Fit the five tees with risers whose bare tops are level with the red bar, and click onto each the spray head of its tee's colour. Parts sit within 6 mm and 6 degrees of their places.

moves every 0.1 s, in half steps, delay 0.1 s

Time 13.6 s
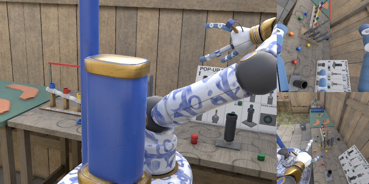C517 R565536520429536561550465579142t500418647i571541647m429541647e567535416

hold
R488498503499504502500t500506500i495497500m505497500
R470496510496512505500t500512500i490494500m510494500
R471496508496512505500t500511500i490494500m510494500
R486498502498506503500t500509499i491495499m509495499
Rt500506500i491495500m509495500
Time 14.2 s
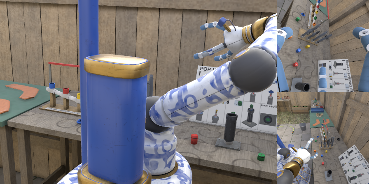C517 R560535521432536564556468576124t500430647i560535647m440535647e563533413

Rt500505500i490495500m510495500
Rt500506500i490494500m510494500
Rt500507500i490494500m510494500
Rt500508500i490494500m510494500 B499502500
Rt500508500i490494500m510494500 B499507500
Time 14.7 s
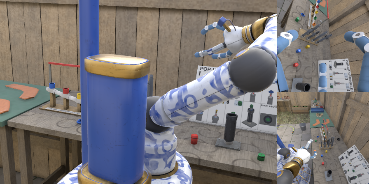C517 R560535521432536565556468576095t500440647i546527647m454527647e562533413

Rt500508500i490494500m510494500 B498512500
Rt500508500i490494500m510494500 B496516500
Rt500508500i496497500m504497500 B495520500
Rt500510500i495497500m505497500 B495524500
Rt500512500i496498500m504498500 B494528500
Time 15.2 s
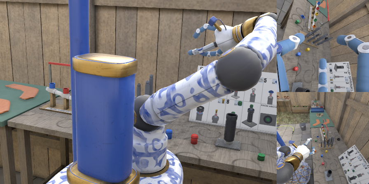C517 R552535523432536565556468576068t500453647i534519647m466519647e555533415

Rt500505500i498499500m502499500 B493532500
Rt500510498i485492496m515492496 B492536500
Rt500502500i499500500m501500500 B491539500
Rt500507499i493496498m507496498 B491542500
Rt500500501i506503501m494503501 B491544500
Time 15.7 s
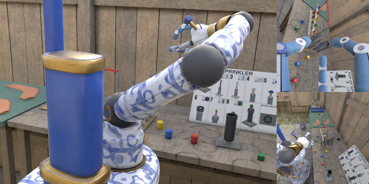C517 R533535528432536565556468576047t500464646i526515646m474515646e537533420

B490546500
B489548500
B489550500
B489550500
B489550500
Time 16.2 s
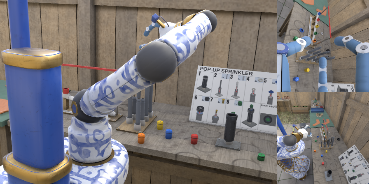C517 R506535536432536565556468576053t500465647i530517646m470517646e511533427

B489551500
B489550500
B489550500
B489548500
B490547500
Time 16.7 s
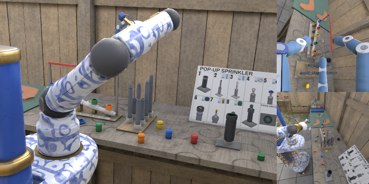C517 R479535543432536565556468576054t500465647i530517646m470517646e483533435

B490545500
B491542500
B491539500
B492537500
B493533500
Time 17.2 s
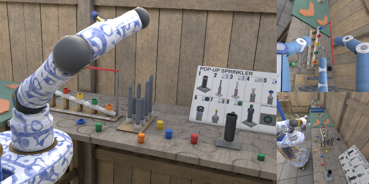C517 R455535550432536565556468576054t500465647i530517646m470517646e459533441

B493529500
B494525500
B495521500
B496517500
B498513500
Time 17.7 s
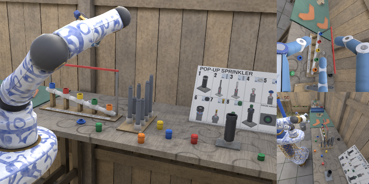C517 R441535554432536565556468576054t500465647i530517646m470517646e444533445

B499508500
hold
hold
hold
hold
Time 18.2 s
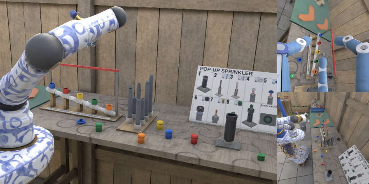C517 R438535554432536565556468576054t500465647i530517646m470517646e440533446

hold
hold
hold
R502494501497504498500
R508486503492514497500
R512476504487524497500e461468498
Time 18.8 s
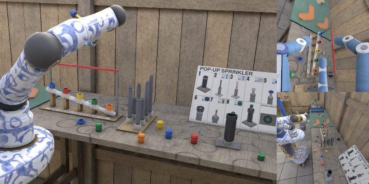C517 R439534555435538566558469575054t500465647i530517646m470517646e439532446

R515464507481534495500e446456501
R519456512478542493500e430444509
R521452519475550493500e416434521
R522450527474560495500e408428535
R524452541474566498500e401428553
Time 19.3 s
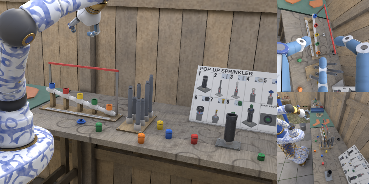C517 R445524558465555576582479553054t500465647i530517646m470517646e423518449

R527458554474570500500e404430575
R533470568476572502500e414436595
R542486580481574505500e429444612
R555508590485574509500e449456625
R569532594489572511500e473470633
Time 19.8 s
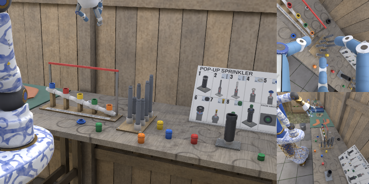C517 R455516576514573567599488492054t500465647i530517646m470517646e399500472

R583554592492570514500e498484634
R594576585497568518500
R601592572501564518500
R603602559505560519500e558520598
R601608542509556522500e571526578
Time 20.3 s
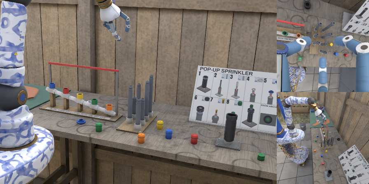C517 R481536599537581545576502435054t500465647i530517646m470517646e401496510

R597606524510550523500e575530560
R582598515510544520500e569532545
R568584507511536516500e560530531
R554566501510530513500e549524518
R538548499507522510500e537518511
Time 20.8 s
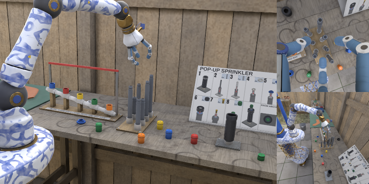C517 R504564605537586536539521410054t500465647i530517646m470517646e421505526

R522528497505512506500
R508512499
R501502498
R500500500500500500500
hold
Rt500502500
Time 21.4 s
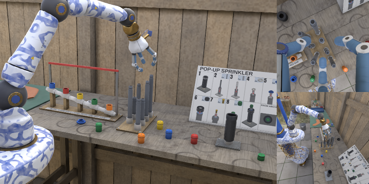C517 R509569604536586536531525408054t500465647i530517646m470517646e426508528

R500512503t500505500i496498501m504498501
R502532507t500505500
R505552509t500505500i496498500m504498500
R507564510t500505500i495497500m505497500
R506566512t500505500i495497500m505497500
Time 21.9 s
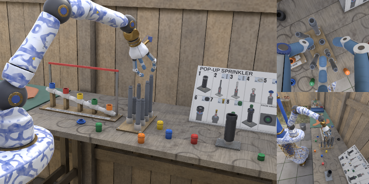C517 R510578606536586535531525408044t500471647i527515647m474515647e428509530

R506562512t500505500i495497500m505497500
R505554509t500505500i495497500m505497500
R505546506t500505500i495497500m505497500
R503536502t500505500i495497500m505497500
R500522500t500505500i495497500m505497500
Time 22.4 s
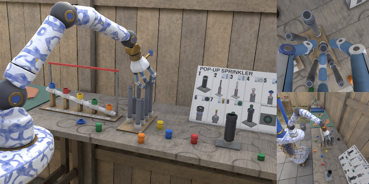C517 R511593609536586535531525408028t500479647i519511647m481511647e432514534

R498510499t500505500i495497500m505497500
Rt500505500i495497500m505497500
Rt500505498i493496497m506497497
Rt500511494i485492491m514492492
Rt500517490i478487485m521488486
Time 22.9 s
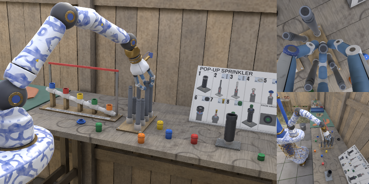C517 R511595609536586536531525408019t500483647i516509648m485509647e432514535

R502490501499502502500i478487485m521488486
R502474501496502505500i478488486
R500448503494498505500
R499422502492496507500m519488487
R490408503496494505500
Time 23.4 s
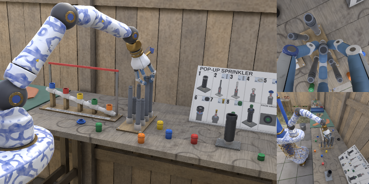C517 R511587609532589532530523407016t500484646i515509647m487508646e432515535

R482406504499492502500
R469406504500488500500
R459410504500486500500
R446418501500486500500
R433430499499484502500
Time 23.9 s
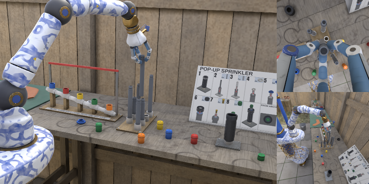C517 R503562610528590534539522411016t500484646i515509647m487508646e428511532

R420454496499482502500
R409478493499482502500i479486485m518489488
R406506494499484502500
R411532495498484503500
R421552497495484504500
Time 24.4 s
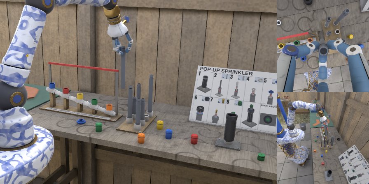C517 R479556608522590538553521418016t500484646i515508646m487508646e415502523

R428564502495486504500
R440568509495490504500
R455564516498492503500
R475546519499494502500e511506509
R491524521
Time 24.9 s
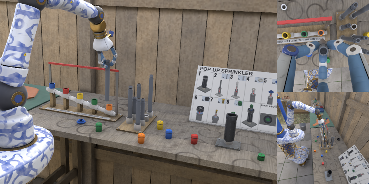C517 R462573611516592536561520423016t500484646i515508646m487508646e409500520

R501510516
R501502506500498500500
hold
hold
R506504515
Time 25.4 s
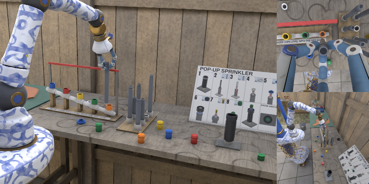C517 R462575613515592536562519424016t500484646i515508646m487508646e411501522

R511508529
R510510530500500497500
R506510525
R505512514
R505514506
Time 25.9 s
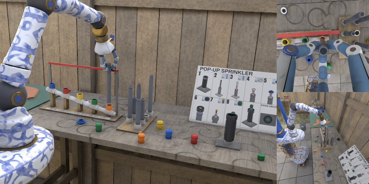C517 R464578619516592536562519424016t500484646i515508646m487508646e414504527

R502518501
R498524499
R500526500
R500528500
R500524500
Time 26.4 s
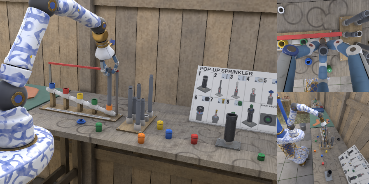C517 R465584620517592536562519424016t500484646i515508646m487508646e416505529

R500520500
R500510500
Rt501516492i479486486m517490490
R500506500
hold
Rt501512494i483490490m513492493
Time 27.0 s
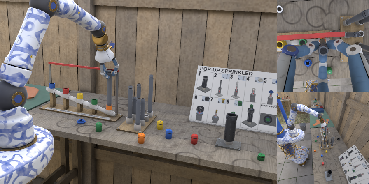C517 R464587620517592536562519424016t500484646i515508646m487508645e416505530

R502504501t500504498i494496497m504497498
R500502500t500499500i501500500m499500500
R500500500t500499500i501500500m499501500
R500498500t500499500i501501500m498501500
R498496496t500498500i501501500m498501500
R496496489t500494500i504503500m494503500
R493492482500502500500t500490500i508505500m491505501
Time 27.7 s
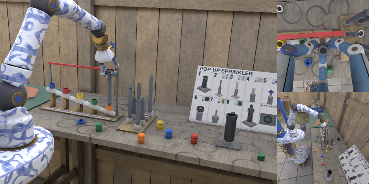C517 R464586619517592536562519424022t500480646i518509647m485509646e416505529

R491488475500504500500m492505501
R492486458503508500500i504503500m494503501
R500490442503514500500m497502500
R528494438504522498500
R557502443507526498500
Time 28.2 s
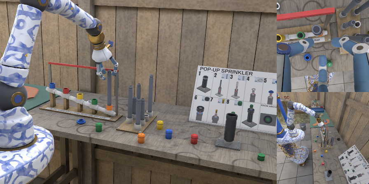C517 R464584608520591537555520419041t500471646i525514647m475514647e410501522

R575510455508528496500
R581514467506526495500
R574516479505522496500
R564516486504516498500
R545514491501510498500
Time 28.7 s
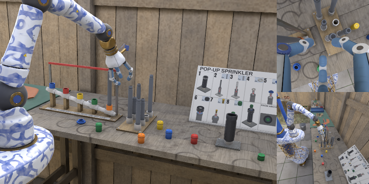C517 R484587598531588536536524410042t500471646i525514647m475514646e413501520

R525512497500504497500
R510506500
hold
R500500500
hold
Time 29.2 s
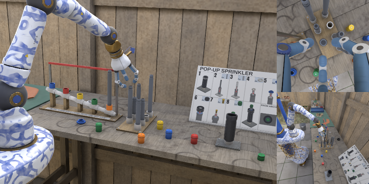C517 R489589598533587535533524409042t500471646i525514647m475515646e416502522

Ri499500500
R503510502t500504500i495497500m504498500
R510528507
R513542510t500504500i495497500m504498500
R508544506t500504500i495497500m504497500
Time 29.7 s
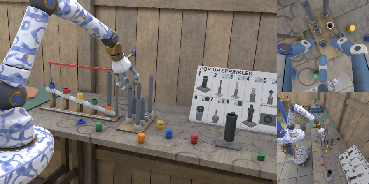C517 R491593599533587535533524409034t500474646i521512647m478513646e418503524

R503534502t500504500i495497500m504497500
R502522501t500504500i495497500m504498500
R500512500t500504500i495497499m504498500
Rt500504500i495497499m504498500
Rt500504500i498499500m504497500
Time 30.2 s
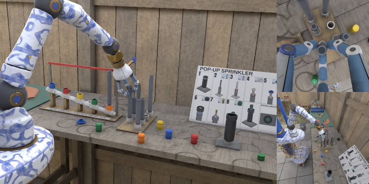C517 R492600599534587535533524409022t500480646i515508647m483510647e421505527

Rt500504498i494497497m505497497
Rt500510495i486492491m513492492
R500496500t500514493i481489488m518490489
R502482501498500503500t500510495i485491491m514492492
R502466501495500506500t500510495i486492492
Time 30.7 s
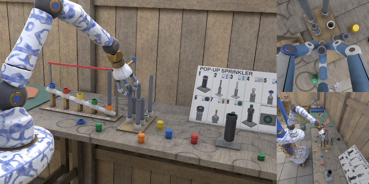C517 R491599599533588535533524409018t500482646i513507646m485509646e421505527

R499460502492500507500
R492458504492498507500t500511495i486491492m515492492
R469460511496494505500t500512494i484490490m517491490
R443460519499490502500t500514493i482488488m518490489
R423460521500484500500t500515492i481488487m519489488
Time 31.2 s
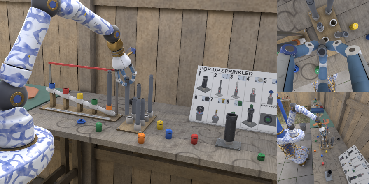C517 R487589601527591531535521409017t500482645i512508646m485509646e419504526

R410460525500478500500
R410466529500476500500t500514493i481488488
R409474533499474502500
R408478540498474503500
R411480543498476503500
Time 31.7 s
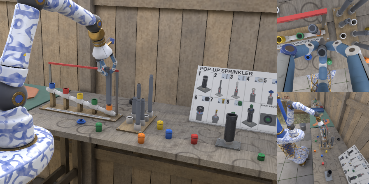C517 R464580608521591536552520417016t500482645i512508645m485509646e409500520

R419480543499480502500
R430482539499486502500
R451488531500492500500
R474494520500496500500i482487488e506502505
Re509502502
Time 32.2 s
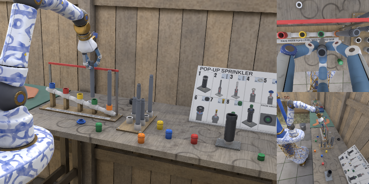C517 R443575619515592537565519426016t500482645i512508645m485509646e405500522

R499498502
R500498500502498501500
R500498500
hold
R502500504
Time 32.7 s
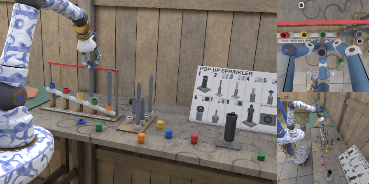C517 R442575620514592538566520427016t500482645i512507645m486509646e406500522

R509504515497500500500
R515510527496500499500
R512512530496502499500
R509512525497500500500
R505512514
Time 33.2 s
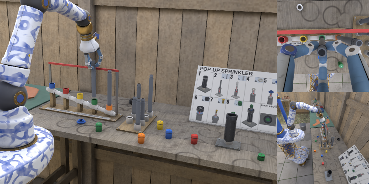C517 R445577626514593535565518426016t500482645i512507645m486509646e409502528

R502516507500500500500
R499520502i483486488
R500524500
R501526498
R500528500
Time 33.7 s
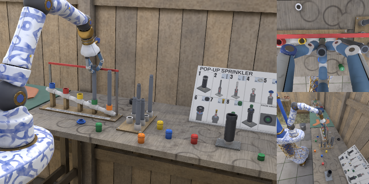C517 R445583627514593535565518426016t500482645i513507645m486508645e410504531

R500524500
R500518500
R501510498
hold
hold
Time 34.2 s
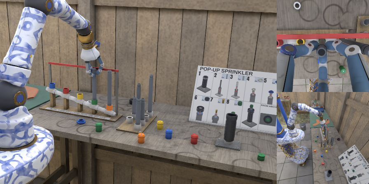C517 R445587627514593535565518426016t500482645i513506645m486508645e411505532

Ri483489489m517490490
R500504500t500507497i491494496m508495496
Rt500499500i500499500m500500501
R500502500i501500500m499500500
R500500500t500499500i501501500m499501500
R498498496t500499499i501501499m498501499
R496496489t500497500i502501500m497502500
